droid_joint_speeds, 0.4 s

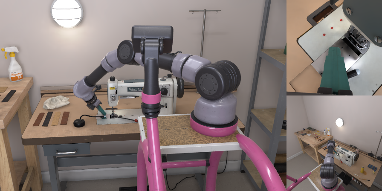R joints -40 83 17 53 139 -76 150, 812 352 16, 40 -42 -82, -73 -68 0, 0. Camera -789 279 822, 91 -9 -40, -10 -100 0

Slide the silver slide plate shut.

[0.04, -0.06, -0.03, 0.14, -0.05, 0.08, 0.03, 1.00]
